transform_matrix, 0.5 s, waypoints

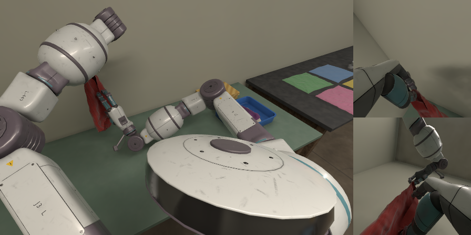R 868 78 296, 97 17 16, -16 -3 99, 105, tips 22 -4 154, 30 118 157, 6 124 155. L 903 95 499, 30 28 -91, -67 -62 -42, 0, tips 22 -50 151, 31 -70 154, 6 -69 153. Base. Camera 83 150 773, 64 -40 -65, -57 -82 -5
right matrix: -0.175 -0.158 0.972 0.868 0.985 -0.028 0.172 0.078 0.000 0.987 0.160 0.296; gripper: 0.105; thumb: 0.022 -0.004 0.154; index: 0.030 0.118 0.157; middle: 0.006 0.124 0.155
left matrix: 0.680 -0.668 0.303 0.903 -0.733 -0.618 0.284 0.095 -0.003 -0.416 -0.909 0.499; gripper: 0.000; thumb: 0.022 -0.050 0.151; index: 0.031 -0.070 0.154; middle: 0.006 -0.069 0.153
base: 0.000 0.000 0.000

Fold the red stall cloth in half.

right matrix: -0.174 -0.157 0.972 0.869 0.985 -0.028 0.172 0.078 0.000 0.987 0.160 0.289; gripper: 0.100; thumb: 0.021 0.002 0.154; index: 0.030 0.127 0.155; middle: 0.006 0.114 0.155
left matrix: 0.680 -0.667 0.303 0.903 -0.733 -0.618 0.284 0.095 -0.002 -0.416 -0.909 0.499; thumb: 0.024 -0.069 0.144; index: 0.029 -0.055 0.148; middle: 0.007 -0.064 0.150
